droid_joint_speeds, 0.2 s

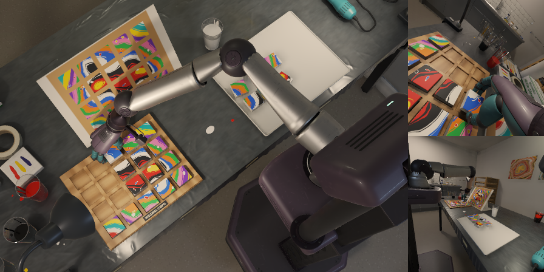R joints -16 82 55 63 -35 33 -48, 471 500 46, 0 0 -100, -13 99 0, 45, tips 15 16 124, 24 76 125, 6 76 125, -10 43 56, -22 42 51. Torso joints 709. Base. Camera -64 463 1448, 29 -17 -94, -51 -86 0

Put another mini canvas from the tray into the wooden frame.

[0.00, 0.02, -0.01, 0.01, -0.01, -0.03, -0.01, 0.68, 0.000, 0.000, 0.000, 0.000, 0.000, 0.000, 0.000, 0.000, 0.000, 0.000, 0.000, 0.000, 0.000, 0.000, 0.000, 0.000, 0.000, 0.000, 0.00]
